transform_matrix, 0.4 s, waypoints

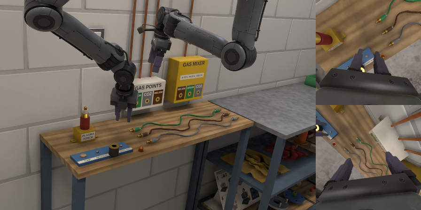R 426 -211 298, 18 6 -98, 87 -47 13, 94. L 336 -15 127, 26 -22 -94, -68 -74 -1, 33. Base. Camera -637 682 636, 70 -62 -35, -63 -77 11
right matrix: 0.457 0.872 0.176 0.426 0.880 -0.472 0.055 -0.211 0.131 0.130 -0.983 0.298; gripper: 0.094
left matrix: 0.692 -0.675 0.256 0.336 -0.637 -0.738 -0.224 -0.015 0.340 -0.009 -0.940 0.127; gripper: 0.033
base: 0.000 0.000 0.000

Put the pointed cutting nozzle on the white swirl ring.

right matrix: 0.457 0.872 0.177 0.426 0.880 -0.472 0.056 -0.212 0.132 0.130 -0.983 0.298
left matrix: 0.609 -0.761 0.224 0.276 -0.715 -0.649 -0.259 -0.064 0.343 -0.002 -0.939 0.060
